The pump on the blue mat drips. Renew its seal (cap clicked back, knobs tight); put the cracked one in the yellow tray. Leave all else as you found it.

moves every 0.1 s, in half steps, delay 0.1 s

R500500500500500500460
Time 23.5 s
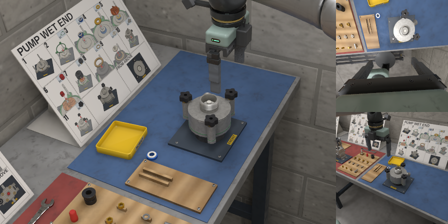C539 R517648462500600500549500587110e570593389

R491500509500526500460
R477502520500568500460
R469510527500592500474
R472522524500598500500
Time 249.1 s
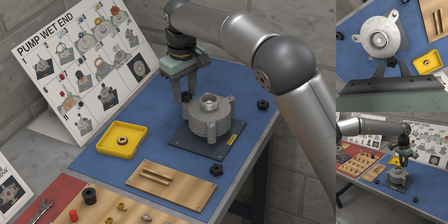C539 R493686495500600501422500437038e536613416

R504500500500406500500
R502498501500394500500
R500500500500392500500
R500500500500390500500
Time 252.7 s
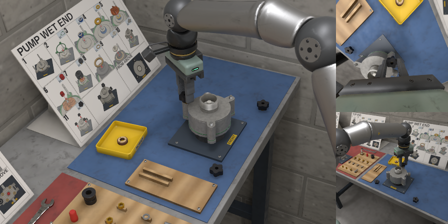C539 R493686495500600500462500593029e555613431

R498502504500606500500
R498500504500606500500e488498492
R498500504500606500500
R498500504500606500500
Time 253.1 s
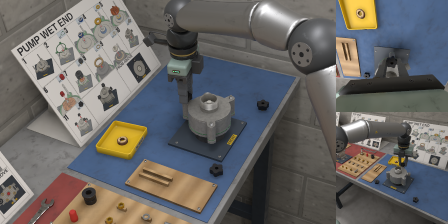C539 R493686495500600500541500591029e552612428

R497500505500606500500
R499500506500606500500
R499500506500608500500
R499500506500608500500
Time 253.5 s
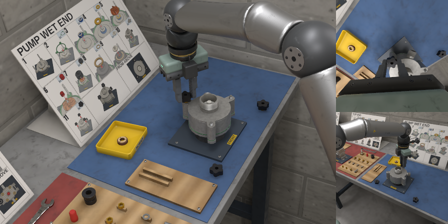C539 R493686494500600500595500532029e548611425

R499500506501606498500
R501500507501606498500
R502500505501606498500
R502500505501606498500
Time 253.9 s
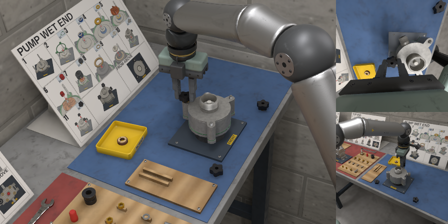C539 R493686494500600499588500453029e544611422

R502500505501598498500
R504500506501578498500e492502498
R504500504501562498500
R504500504501556498500
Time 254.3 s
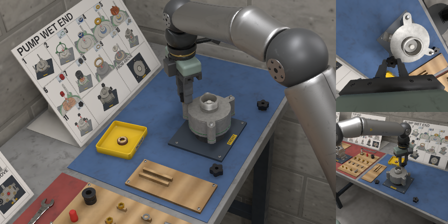C539 R492686495499600500535500406029e542611420

R503500504499554497500
R504500504498554499500
R503500504500556500500
R504500502501558498500
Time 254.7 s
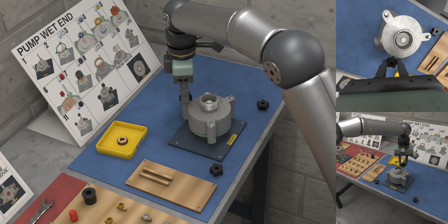C539 R492686495499600500495500400029e540612419

R504500502501548498500
R504500502500528500500
hold
hold
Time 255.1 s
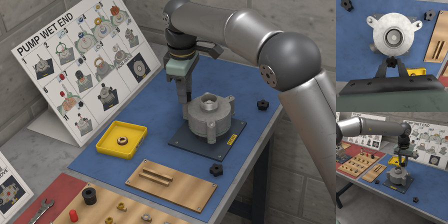C539 R493686495500600500465500406029e538612418

R503500504500504500512
hold
hold
hold
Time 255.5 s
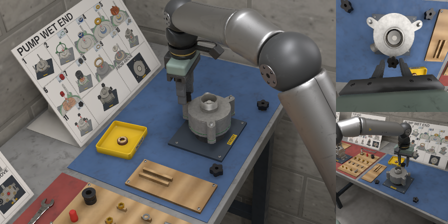C539 R493686495499600500463500407041e538612418

hold
hold
R498480499
R503462499500496500503
R522464505500470500500
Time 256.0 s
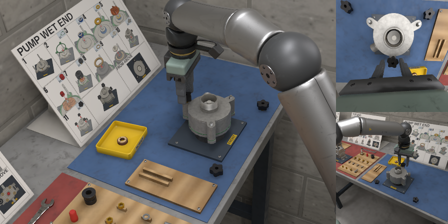C539 R493684495499600500463500407041e538612418

R545476514500442500500
R562488520500422500500
R574496522500410500500
R578504524499406497500
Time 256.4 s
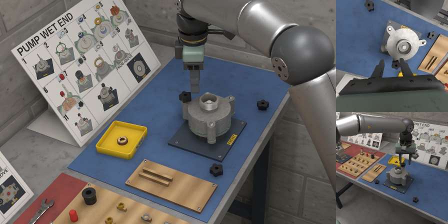C539 R502678498499600500501500400044e544609418

R578506524500404500500
R578510524500404500500
R580512523500406500500
R576520523500406500500
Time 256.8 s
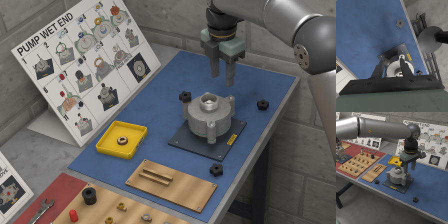C539 R519680503500600500568500426044e554607421

R573530524500404500500
R568540521500404500500
R561550517500406500500e538506522
R549560514500406500500
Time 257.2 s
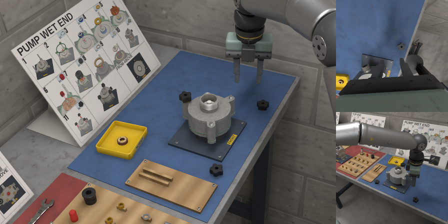C539 R535686508500600500600500491044e562607424

R537566512501408498500
R519560507501422498500
R510548503500444500500
R504526500500470500500
